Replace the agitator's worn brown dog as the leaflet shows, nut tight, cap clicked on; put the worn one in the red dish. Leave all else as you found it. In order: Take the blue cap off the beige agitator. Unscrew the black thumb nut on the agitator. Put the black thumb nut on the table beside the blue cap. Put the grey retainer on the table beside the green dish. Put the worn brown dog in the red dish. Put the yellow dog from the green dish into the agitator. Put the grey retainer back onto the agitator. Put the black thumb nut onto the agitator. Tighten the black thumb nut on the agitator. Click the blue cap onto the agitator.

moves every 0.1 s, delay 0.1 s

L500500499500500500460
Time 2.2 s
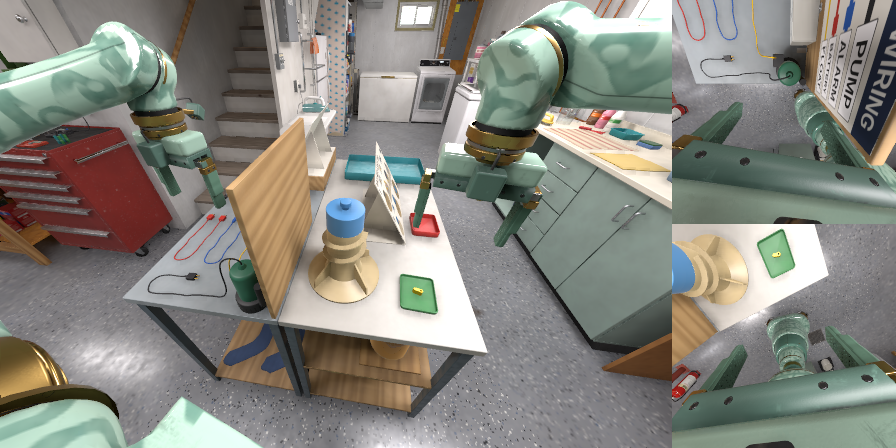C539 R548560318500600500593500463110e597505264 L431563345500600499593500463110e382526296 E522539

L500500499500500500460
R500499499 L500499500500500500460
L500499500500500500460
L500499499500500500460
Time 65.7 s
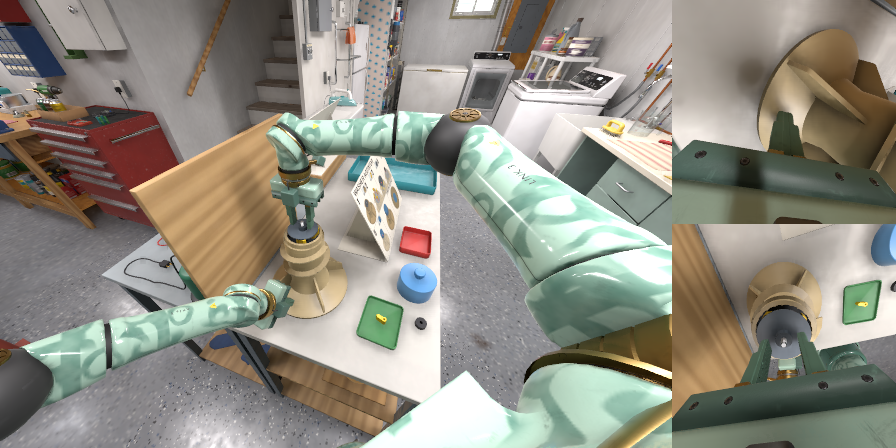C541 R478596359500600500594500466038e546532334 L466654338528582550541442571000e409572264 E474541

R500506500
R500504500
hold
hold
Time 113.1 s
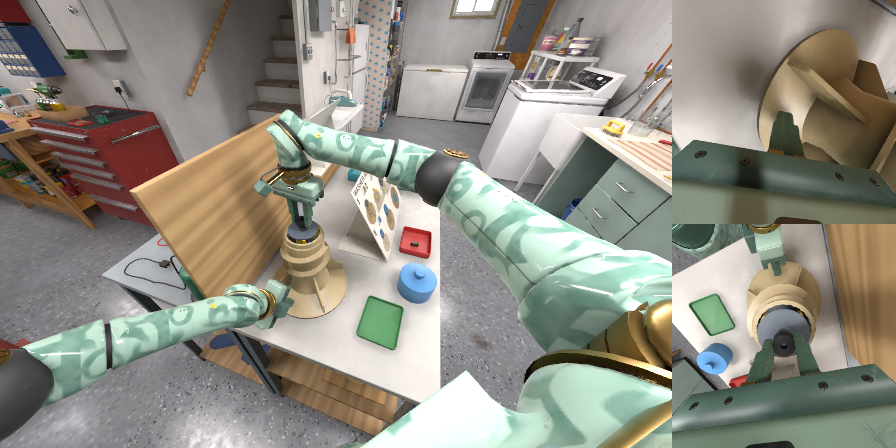C541 R479594359500600500411500546029e546547335 L466654338528582550541442571000e409572264 E474541

R499501499500555501500e500503500
R499501499501555501500
R500501499501555500500e501499500
R500501499500555500500
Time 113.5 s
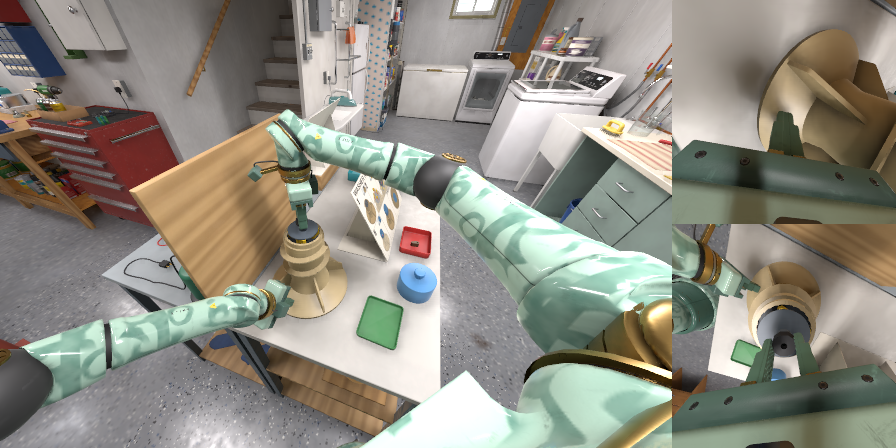C541 R479594359500600500471500596029e546549334 L466654338528582550541442571000e409572264 E474541

R499501499500555501500
R499501500501555501500
R499501500501551500500
R499501500501533500500
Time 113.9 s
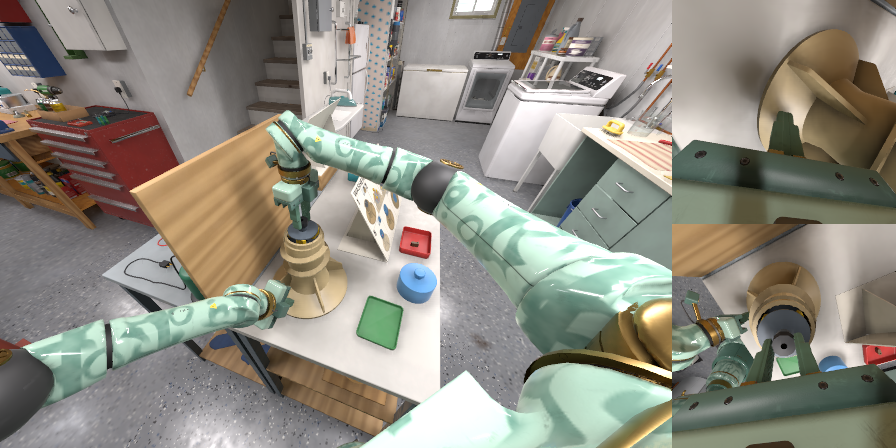C541 R479594359500600500548500588029e545551334 L466655338528582550541442571000e409572264 E474541

hold
hold
hold
R500501500500500500513
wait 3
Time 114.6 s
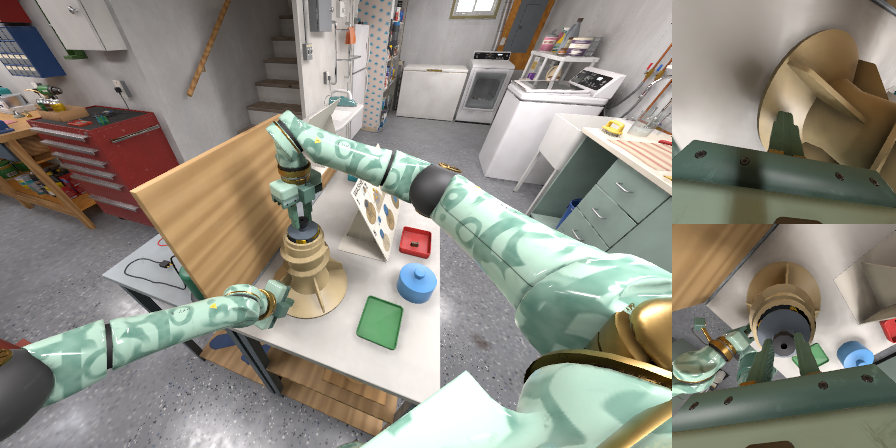C541 R479594359500600499571500570029e545553334 L466655339528582550541442571000e409573264 E474541

hold
hold
R500499500500488500500
R500499500500468500500
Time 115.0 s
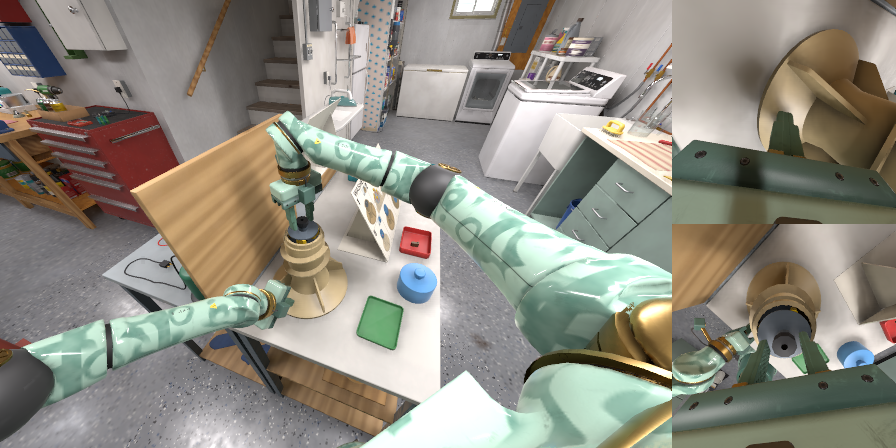C541 R479595359500600500571500571042e545553334 L466655338528582550541442571000e409572264 E474541

R500499500500452500500
R500499500500447500500
R500500500500446500500
R500500500500446500500
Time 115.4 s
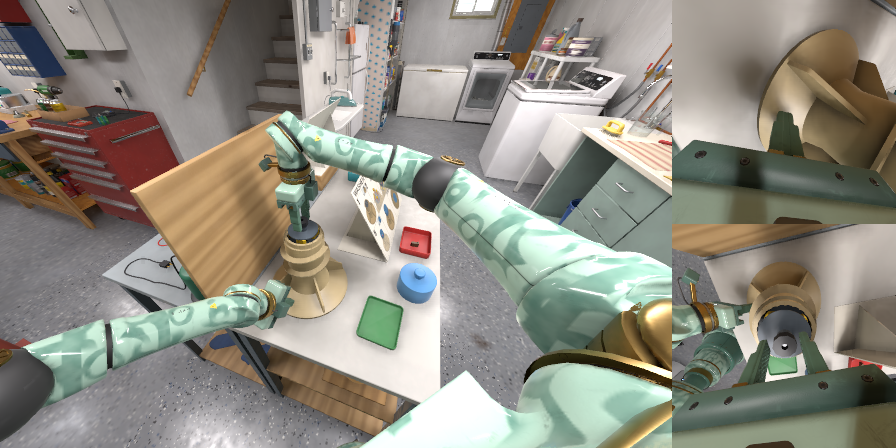C541 R478594359500600500519500598042e546549334 L466655339528582550541442571000e409572264 E474541

R501500500500446500500
R500499500500447500500
R500499500500446500500
R500500500500446500500
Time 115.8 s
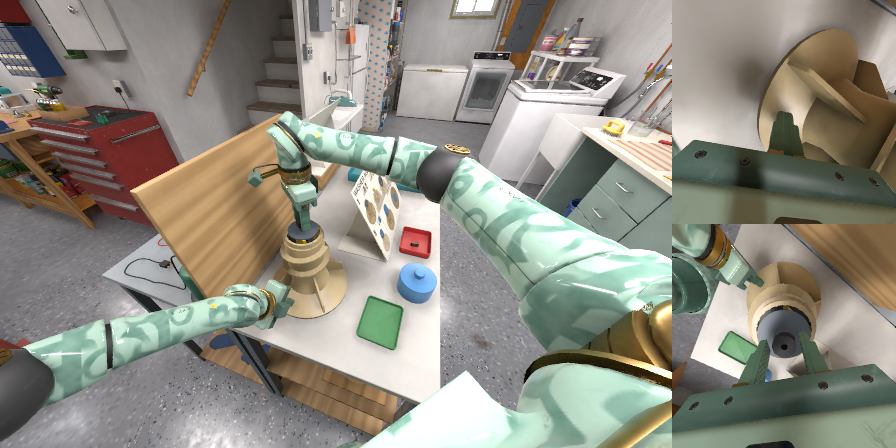C541 R478594359500600500444500583042e547545335 L466655339528582550541442571000e409572264 E474541

R500500500500446500500
R501500500500446500500
R501499500500446500500
R500499500500446500500
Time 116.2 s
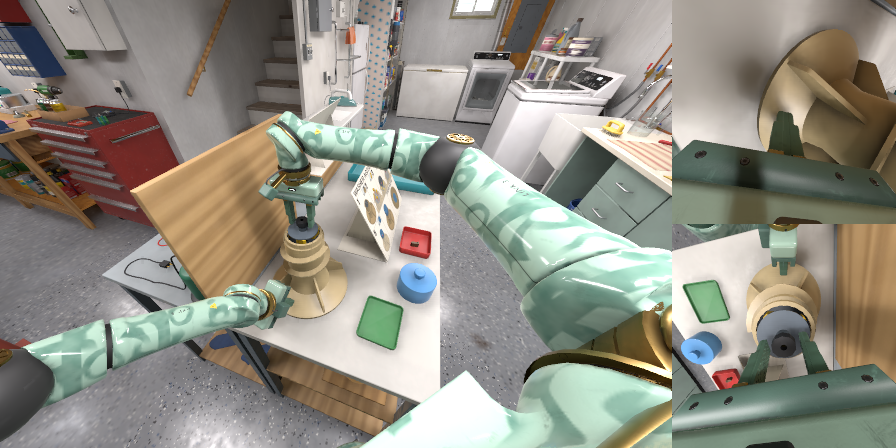C541 R478594359500600500402500519042e547541335 L466655339528582550541442571000e409572264 E474541

R499499500500447500500
R500500500500446499500e498496500
R500500500500446500500
R500500500500446500500
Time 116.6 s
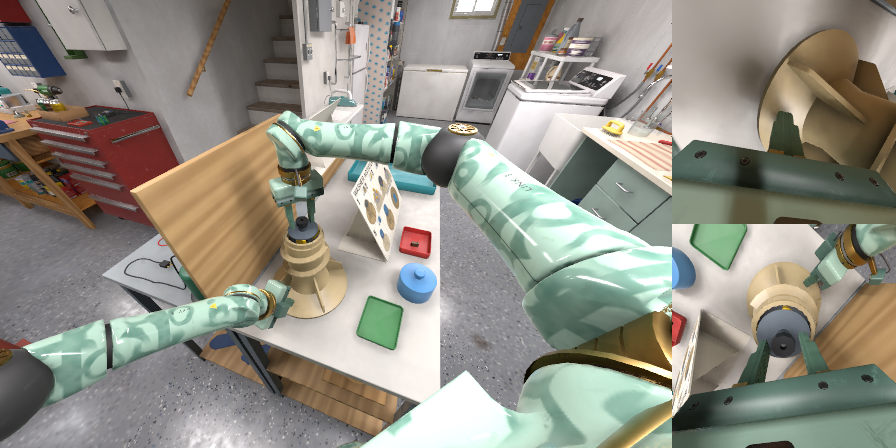C541 R478594359500600500417500444042e547538335 L466654339528582550541442571000e409572264 E474541

R501499500500446500500
R500499499500446500500
R500500500500446500500
R500500500500446500500
